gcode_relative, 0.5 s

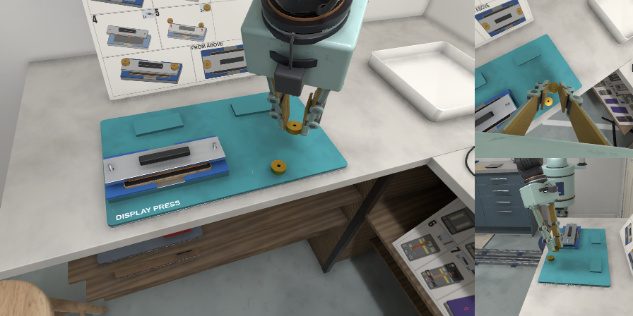R 1215 156 111, 28 27 -92, 76 -65 4, 28. Base. Camera 969 -193 461, 25 62 -74, 94 -33 5

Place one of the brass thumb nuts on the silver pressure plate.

G91 G1 X-82.4 Y19.3 Z0.6 A2.8 B0.0 C33.2 S0.0
